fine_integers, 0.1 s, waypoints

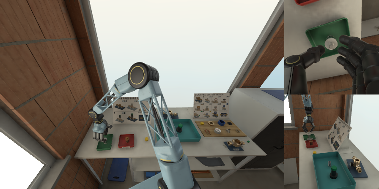R 601 305 104, -5 3 -100, -81 58 6, 31, tips 0 -28 176, 30 25 178, 0 26 178, -30 25 178. Camera 23 171 857, 78 -30 -55, -36 -93 0
60143,30509,10395,14207,-27676,-741,3059,0,-2829,17553,3034,2545,17794,0,2560,17812,-3034,2543,17834

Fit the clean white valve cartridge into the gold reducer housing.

60201,30772,7879,14200,-27728,-849,3049,0,-2799,17549,3034,2557,17788,0,2547,17818,-3034,2469,17806
